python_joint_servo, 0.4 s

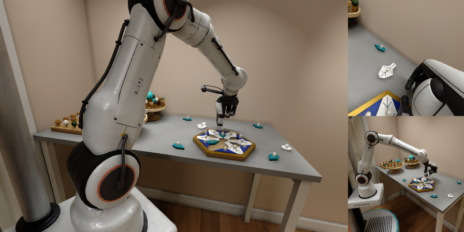R joints 1 18 100 28 39 -69, 695 82 56, 2 2 -100, 86 52 3, 8, tips 24 46 154, 25 88 156, 9 62 103, -14 57 92, -30 55 83. Torso joints 360. Base. Camera -46 -300 361, 68 66 -32, 70 -71 3
arm.servo_j([0.021, 0.314, 1.752, 0.484, 0.682, -1.205])
arm.gripper.move(0.008)
arm.move_thumb(0.024, 0.046, 0.154)
arm.move_index(0.025, 0.088, 0.156)
arm.move_middle(0.009, 0.062, 0.103)
arm.move_ring(-0.014, 0.057, 0.092)
arm.move_little(-0.030, 0.055, 0.083)
torso.move(0.360)
base.move(0.000, 0.000, 0.000)

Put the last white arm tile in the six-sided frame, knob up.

arm.servo_j([-0.144, 0.370, 1.701, 0.419, 0.576, -0.967])
arm.gripper.move(0.007)
arm.move_index(0.025, 0.086, 0.156)
arm.move_middle(0.009, 0.062, 0.105)
arm.move_ring(-0.014, 0.058, 0.093)
arm.move_little(-0.029, 0.055, 0.084)
